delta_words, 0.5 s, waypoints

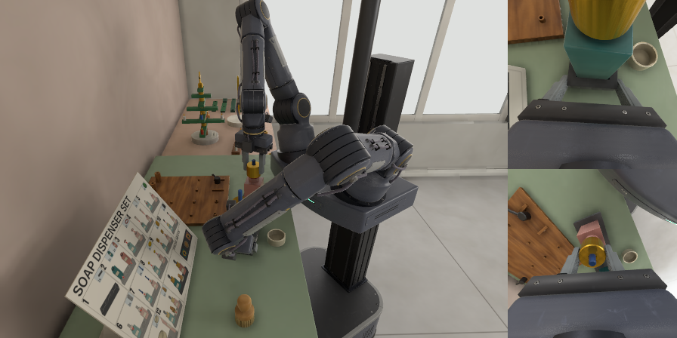R 0 507 877, 0 100 0, 89 0 -47, 46. L -45 648 665, 13 76 63, 98 0 -21, 88. Base. Camera 672, 0 50 86, 100 0 0

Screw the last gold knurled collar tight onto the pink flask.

R down 12 away 1 close 11 L right 0 tipaway 0 close 7 B500500500
